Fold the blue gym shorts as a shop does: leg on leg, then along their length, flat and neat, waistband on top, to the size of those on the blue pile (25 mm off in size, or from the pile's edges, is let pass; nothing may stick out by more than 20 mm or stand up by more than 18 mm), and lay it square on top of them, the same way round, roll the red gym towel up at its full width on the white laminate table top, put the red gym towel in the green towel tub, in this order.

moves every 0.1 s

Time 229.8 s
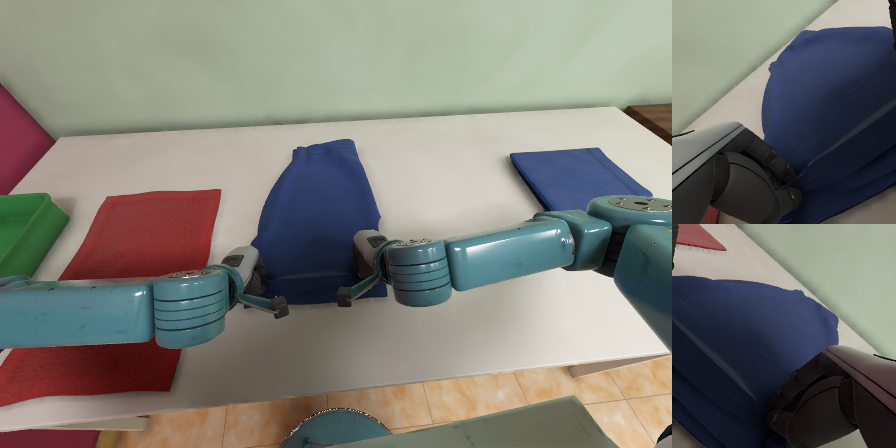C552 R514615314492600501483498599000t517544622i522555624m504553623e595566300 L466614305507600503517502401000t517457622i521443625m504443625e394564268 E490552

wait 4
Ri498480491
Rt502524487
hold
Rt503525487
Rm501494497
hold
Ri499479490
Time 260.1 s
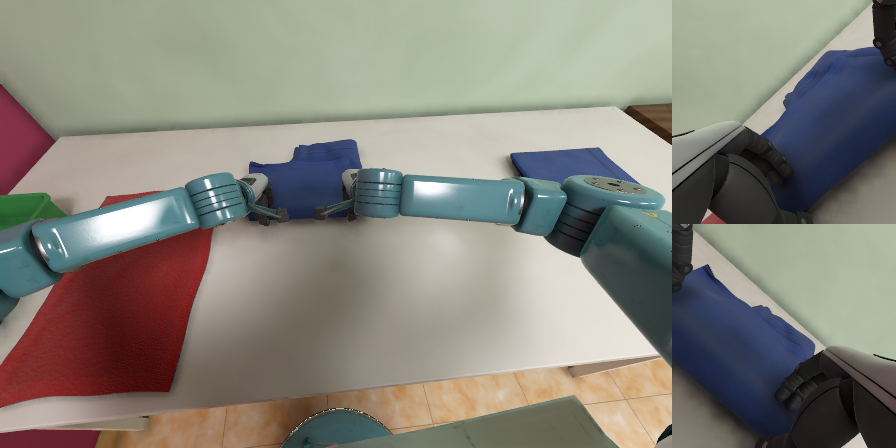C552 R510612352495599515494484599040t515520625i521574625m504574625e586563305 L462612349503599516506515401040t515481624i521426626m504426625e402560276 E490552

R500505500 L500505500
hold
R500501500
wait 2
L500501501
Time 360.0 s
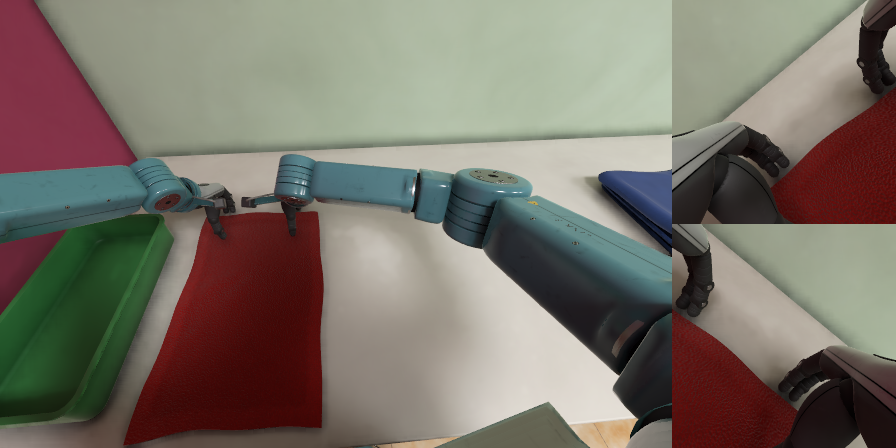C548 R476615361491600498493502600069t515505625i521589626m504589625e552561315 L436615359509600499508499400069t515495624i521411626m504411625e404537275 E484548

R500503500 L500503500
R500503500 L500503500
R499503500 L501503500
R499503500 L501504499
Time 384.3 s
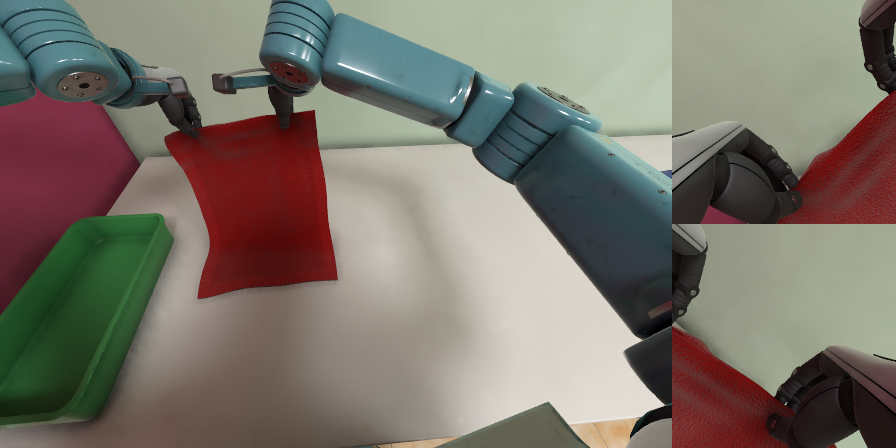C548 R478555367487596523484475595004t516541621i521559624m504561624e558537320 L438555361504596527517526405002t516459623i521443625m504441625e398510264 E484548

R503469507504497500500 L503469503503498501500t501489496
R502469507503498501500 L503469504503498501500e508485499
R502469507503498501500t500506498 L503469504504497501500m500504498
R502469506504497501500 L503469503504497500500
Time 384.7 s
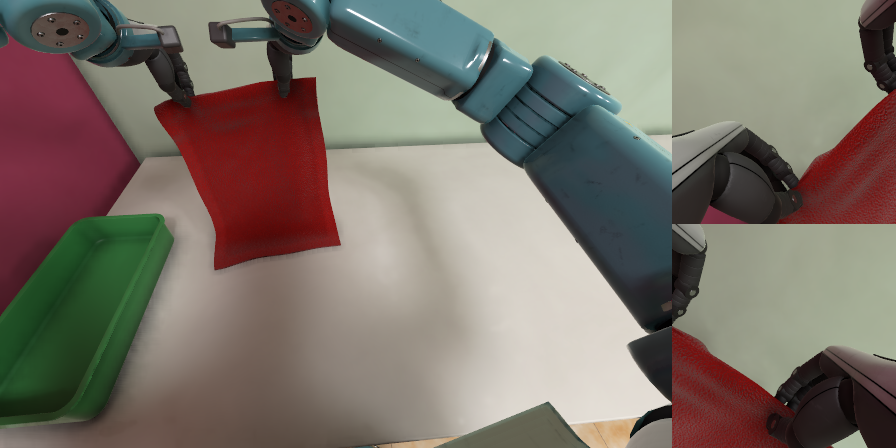C548 R479542371486595528481470593004t516541621i521559624m504561624e558531320 L439542362502595532520531407002t516459623i521443625m504442625e400505264 E484548

R502469506504497501500 L503469503503498500500
R503470507503498501500i499494498 L502469503503498501500
R503469507503498501500 L503468503504498501500
R503469507504498501500 L503469504504497501500e511486499
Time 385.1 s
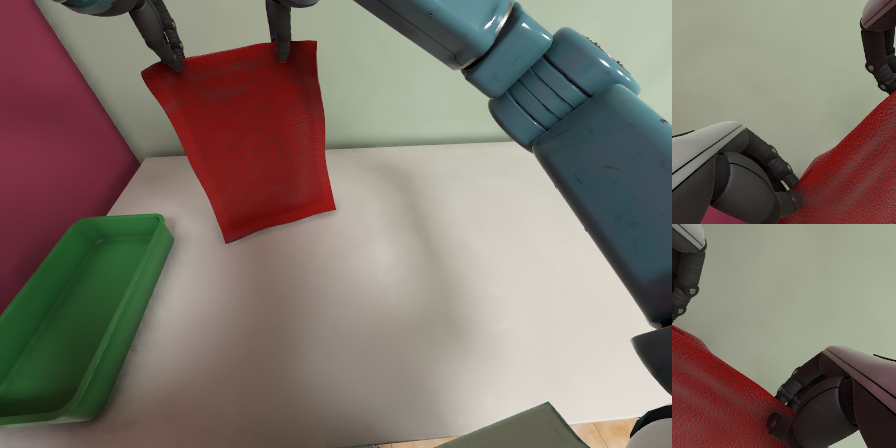C548 R480529374483593532478465591004t516542621i521560624m504561624e558525320 L441529364501593536522535409002t516459623i521443625m504442624e404501264 E484548

R502470507504498501500 L503469504504497501500
R502472506503498501500 L503472503503498501500
R502476505503498501500e501485497 L502477502502498501500
R501482504e502489497 L502482502502498500500
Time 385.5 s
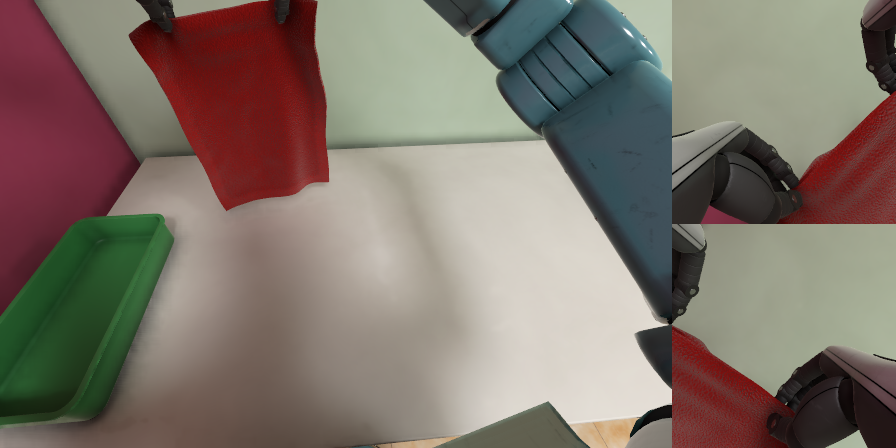C548 R481517376481591536476460589004t516542621i521560624m504561624e557519318 L442517365498592540525539411001t516459623i521443625m504442624e408496264 E484548

R502488503501499500500 L502487501502499500500
R500494502501499500500 L500494501
hold
R500500500 L500500500
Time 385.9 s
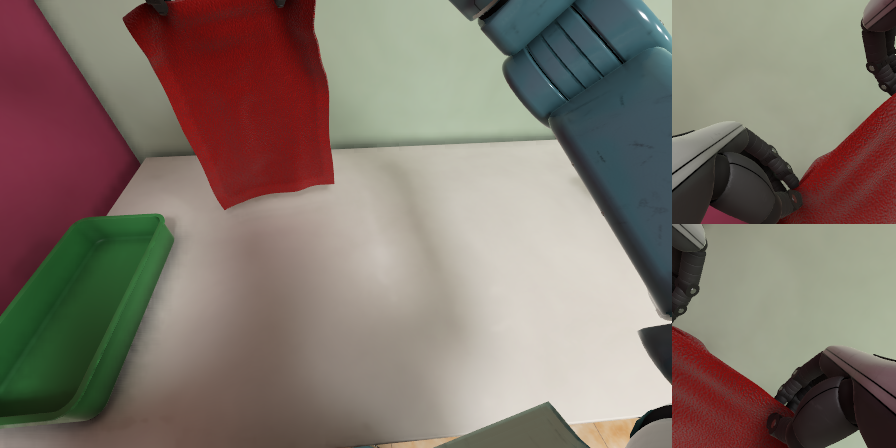C548 R481514377480591537475459588004t516542621i521560624m504561624e557517318 L442514366498591542526541412001t516459623i521443625m504442624e409495264 E484548

hold
hold
hold
hold
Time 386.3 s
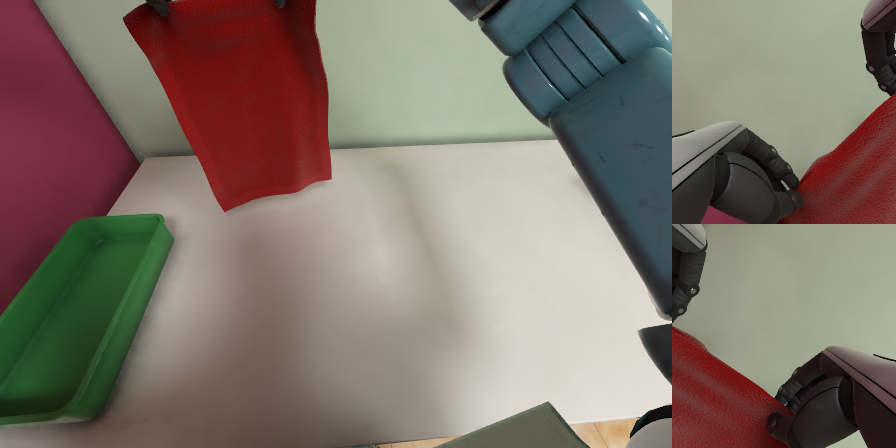C548 R481514377480591537475459588004t516542621i521560624m504561624e557517318 L442514366498591542526541412001t516459623i521443625m504442624e409495264 E484548

hold
hold
hold
hold
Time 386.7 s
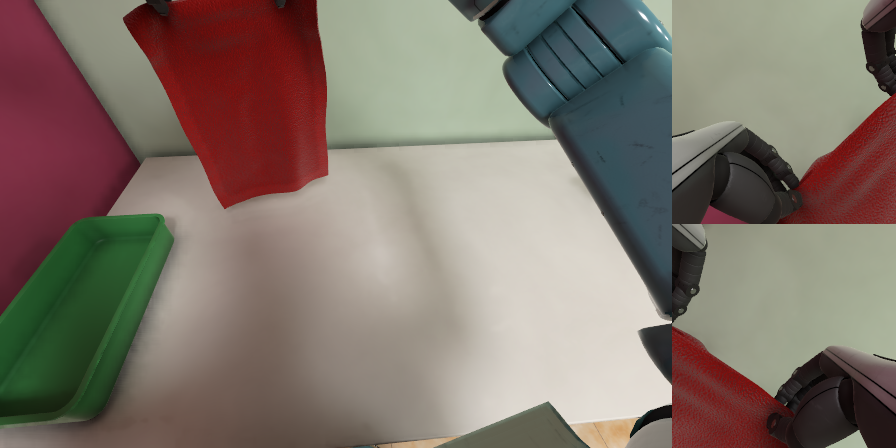C548 R481514377480591537475459588004t516542621i521560624m504561624e557517318 L442514366498591542526541412001t516459623i521443625m504442624e409495264 E484548

hold
hold
hold
hold
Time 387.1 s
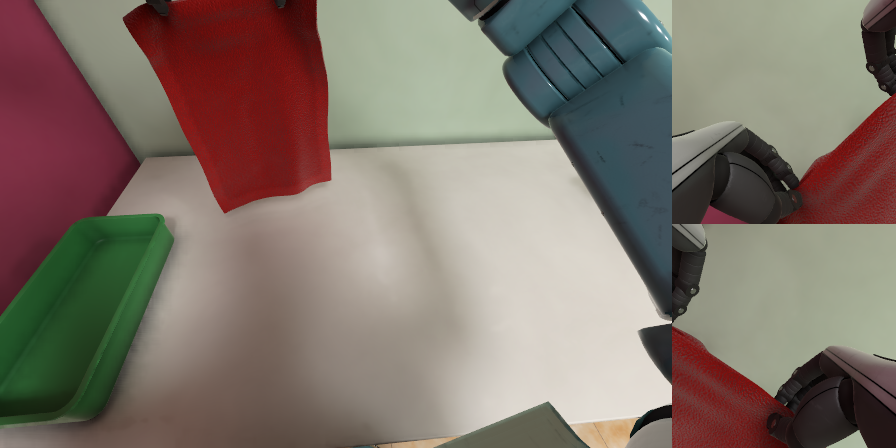C548 R481514377480591537475459588004t516542621i521560624m504561624e557517318 L442514366498591542526541412001t516459623i521443625m504442624e409495264 E484548

hold
hold
hold
hold
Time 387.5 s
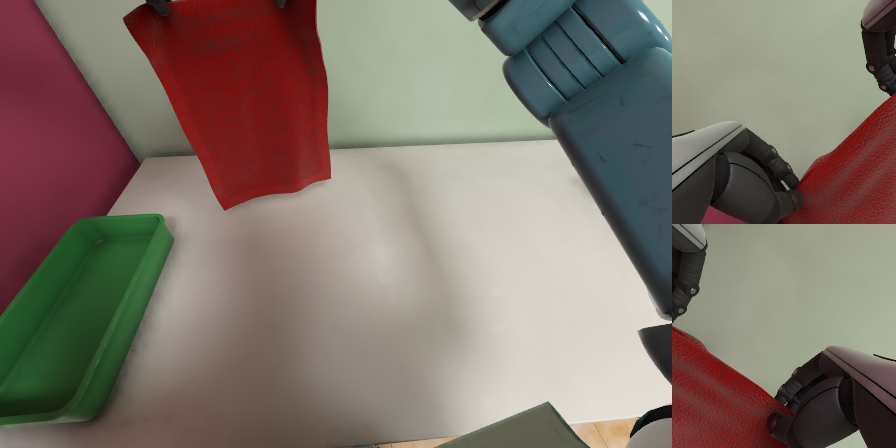C548 R481514377480591537475459588004t516542621i521560624m504561624e557517318 L442514366498591542526541412001t516459623i521443625m504442624e409495264 E484548

hold
hold
hold
hold
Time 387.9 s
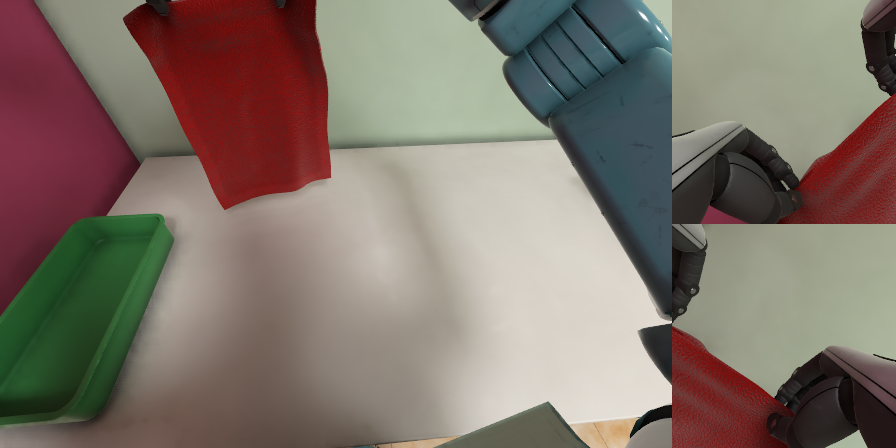C548 R481514377480591537475459588004t516542621i521560624m504561624e557517318 L442514366498591542526541412001t516459623i521443625m504442624e409495264 E484548

hold
hold
hold
hold
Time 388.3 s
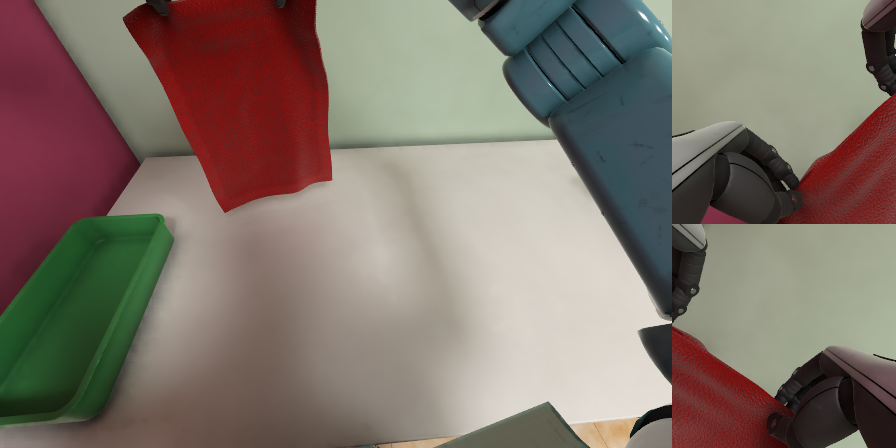C548 R481514377480591537475459588004t516542621i521560624m504561624e557517318 L442514366498591542526541412001t516459623i521443625m504442624e409495264 E484548

hold
hold
hold
hold
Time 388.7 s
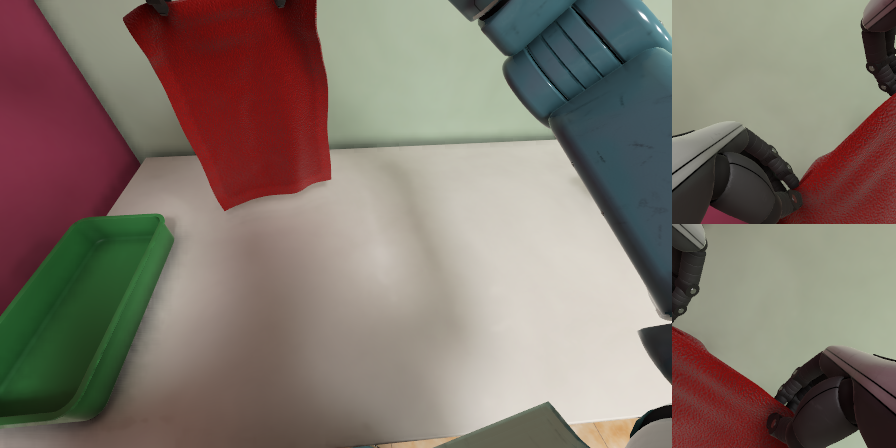C548 R481514377480591537475459588004t516542621i521560624m504561624e557517318 L442514366498591542526541412001t516459623i521443625m504442624e409495264 E484548

hold
hold
hold
hold
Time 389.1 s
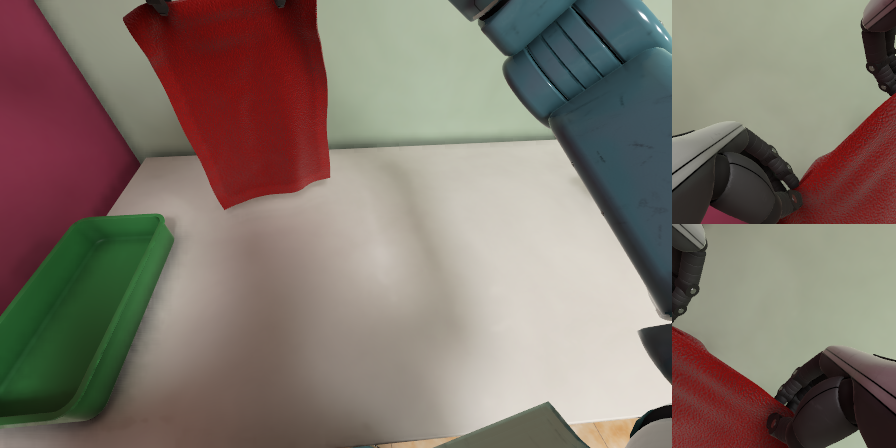C548 R481514377480591537475459588004t516542621i521560624m504561624e557517318 L442514366498591542526541412001t516459623i521443625m504442624e409495264 E484548

hold
hold
hold
hold
